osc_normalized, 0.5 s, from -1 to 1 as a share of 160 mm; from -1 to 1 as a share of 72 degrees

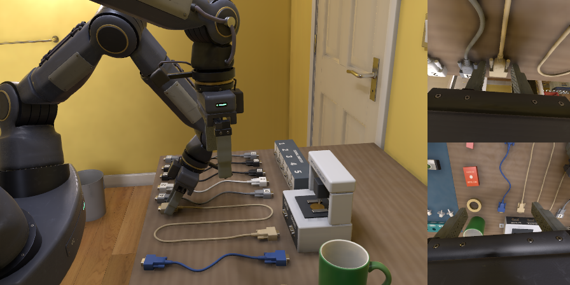R 457 -130 1046, 0 0 -100, 0 100 0, 110. L 372 126 817, -50 7 -86, -16 -99 1, 42. Camera 357 -732 1304, 15 92 -36, 98 -17 -5

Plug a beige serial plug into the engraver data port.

[0.000, 0.000, 0.000, 0.000, 0.000, 0.000, -1.00, 0.002, 0.000, 0.000, 0.000, 0.000, 0.000, 1.00]
